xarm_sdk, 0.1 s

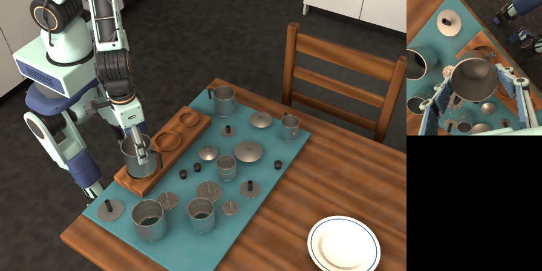R 367 -124 171, 1 0 -100, -88 47 -1, 83. Base. Camera 1032 -655 1090, -43 53 -74, 82 57 -7
arm.set_servo_cartesian([367.2, -124.1, 170.9, -179.4, 0.2, -118.4])
arm.set_gripper_position(510)
base.move(0.0, 0.0, 0.0)

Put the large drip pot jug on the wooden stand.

arm.set_servo_cartesian([344.6, -119.5, 156.9, -180.1, 0.5, -127.9])
arm.set_gripper_position(456)
